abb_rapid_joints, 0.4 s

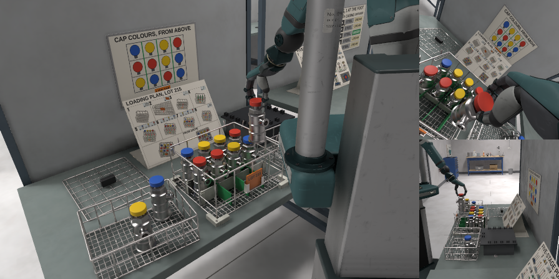R joints -34 6 143 -6 -4, 386 234 1083, 3 -4 -100, 79 61 0, 36, tips 16 21 124, 24 74 125, 6 70 125. Torso joints 757. Base. Camera -559 307 1443, 88 9 -46, 7 -100 -6
MoveAbsJ [-33.9,5.6,142.8,-5.6,-4.4], vmax, fine, tool0;
g_MoveTo 36.4;
Set_thumb [15.6,20.7,124.2];
Set_index [24.0,74.0,125.3];
Set_middle [5.6,70.1,125.0];
Set_torso [756.7];
Set_base [0.0,0.0,0.0];

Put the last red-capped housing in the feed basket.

MoveAbsJ [-40.1,4.6,144.0,-5.8,-3.3], vmax, fine, tool0;
g_MoveTo 21.9;
Set_thumb [17.4,43.2,118.3];
Set_index [22.1,61.0,122.3];
Set_middle [6.6,61.1,122.1];
